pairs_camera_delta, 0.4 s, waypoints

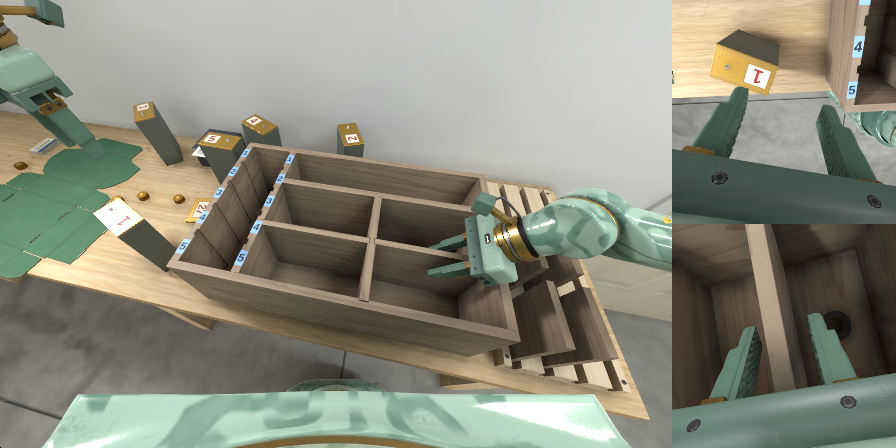R 192 72 462, -60 35 72, 22 -80 57, 40. L -377 -119 356, 1 58 82, 88 38 -28, 58. Base. Head 0 54. Camera 548, 0 -58 -81

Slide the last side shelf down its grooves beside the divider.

R: position x=+0 y=-27 z=-38 rotation rx=-0.8 ry=+1.7 rz=-2.1 | L: position x=+0 y=+0 z=+0 rotation rx=+0.1 ry=-0.4 rz=+0.3 | base forward=+0 left=-1 turn_left=+0.0 | head pan=-0.5 tilt=+0.0
